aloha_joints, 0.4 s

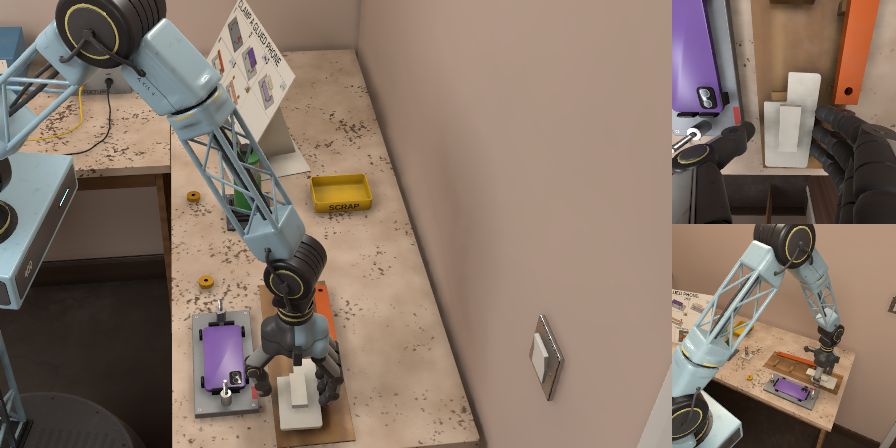R joints 14 38 0 112 0 30 -24, 651 -146 894, 0 0 -100, 99 17 0, 78, tips 0 -52 176, 30 49 178, 0 50 178, -30 50 178. Torso joints 543. Camera 750 -1173 2114, -3 77 -64, 100 7 4
[0.241, 0.666, -0.001, 1.956, -0.002, 0.517, -0.412, 0.51, 0.000, -0.052, 0.176, 0.030, 0.049, 0.178, 0.000, 0.050, 0.178, -0.030, 0.050, 0.178, 0.543]

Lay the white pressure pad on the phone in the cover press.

[0.238, 0.689, 0.000, 1.947, -0.001, 0.499, -0.409, 0.51, 0.000, -0.051, 0.176, 0.030, 0.049, 0.178, 0.000, 0.050, 0.178, -0.030, 0.050, 0.178, 0.543]
